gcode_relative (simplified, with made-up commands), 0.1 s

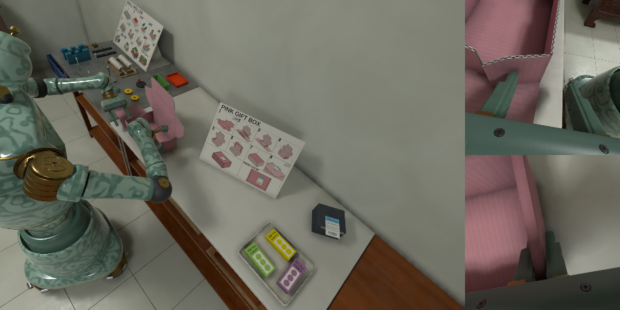R 515 -103 32, 41 -3 -91, -5 -100 1, 9. L 466 149 49, -4 -78 -62, -100 5 0, 60. Base. Camera 122 -791 981, 53 37 -76, 71 -68 17

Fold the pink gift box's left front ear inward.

T1 G91 G1 X0.0 Y0.0 Z0.0 A0.0 B0.0 C0.0 S0.0
T2 G91 G1 X1.9 Y-11.5 Z-0.4 A0.0 B0.0 C0.0 S46.9
